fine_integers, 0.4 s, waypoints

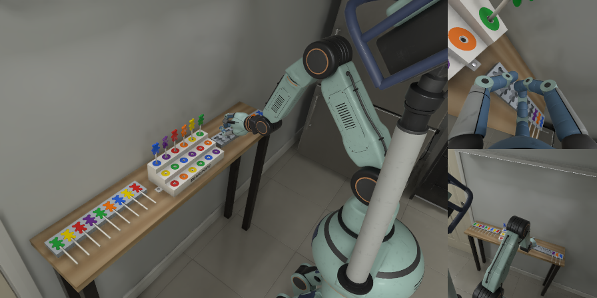R 603 -94 102, 85 -11 -52, 17 -87 46, 12, tips 0 -17 146, -6 -4 134, -15 9 147. Base. Camera -58 828 908, 44 -63 -64, -77 -63 9
60280,-9386,10234,24143,5447,13125,1172,0,-1698,14629,-636,-368,13356,-1490,871,14661,0,0,0

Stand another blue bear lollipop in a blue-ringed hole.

58763,-23034,7284,27120,5177,6488,1198,0,-1693,14632,-612,-362,13376,-1457,864,14592,-4,5,0
